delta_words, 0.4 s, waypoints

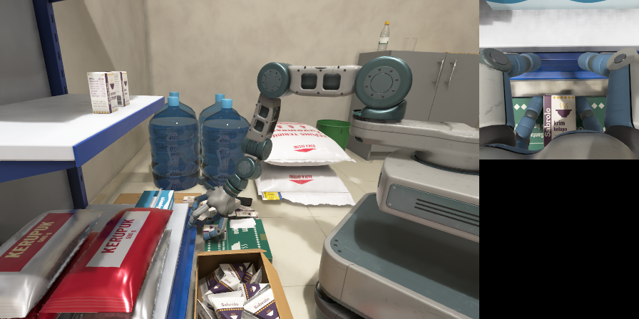R -118 509 763, -61 79 -4, 51 43 75, 74, tips 0 -46 157, 47 0 158, 0 47 158, -47 0 158. Camera 644, 1 33 94, 100 -4 0

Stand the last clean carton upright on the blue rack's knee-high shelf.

R right 3 down 2 close 26t500508498i486500497m500486497r513500497
